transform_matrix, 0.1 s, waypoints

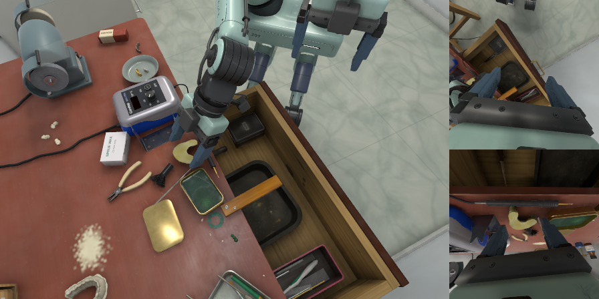R 600 -112 836, 44 -34 -83, 55 84 -5, 71. L 415 112 1002, 0 0 -100, 0 100 0, 94. Camera 803 75 1343, -40 -19 -90, -34 94 -4
right matrix: -0.710 0.547 0.443 0.600 0.434 0.836 -0.336 -0.112 -0.554 -0.047 -0.831 0.836; gripper: 0.071
left matrix: -1.000 0.000 0.000 0.415 0.000 1.000 0.000 0.112 0.000 0.000 -1.000 1.002; gripper: 0.094

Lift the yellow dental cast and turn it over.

right matrix: -0.714 0.539 0.446 0.603 0.428 0.841 -0.332 -0.115 -0.554 -0.046 -0.831 0.824
